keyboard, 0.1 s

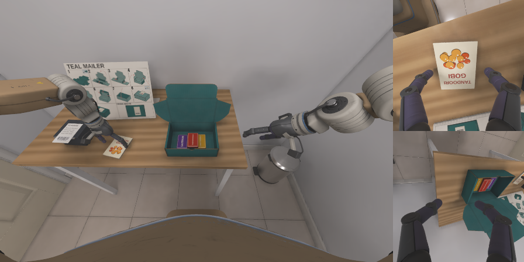R 216 392 283, -39 85 36, -92 -37 -13, 65, tips 0 -41 146, 0 41 146. L -399 538 346, 0 100 0, -97 0 24, 103, tips 0 60 146, 0 -60 147. Base. Head 0 52. Camera 1433, 0 79 62, 100 0 0

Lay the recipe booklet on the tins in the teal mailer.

R> x1 L> f5
